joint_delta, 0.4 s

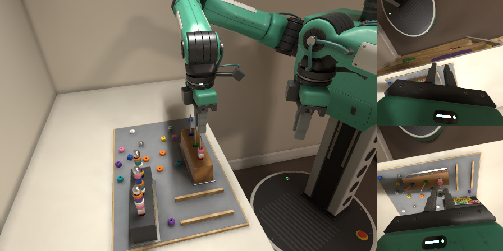R joints 114 27 -107 96 -70 83 -97, 587 -93 193, 1 0 -100, 31 95 1, 20. L joints 108 36 -85 118 109 -96 39, 453 104 241, 1 -1 -100, 71 71 0, 20. Torso joints 518. Camera 906 372 587, -42 -70 -57, -84 54 -3

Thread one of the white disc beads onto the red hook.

R479499477512478466508495 L501500501500501499500500 T499
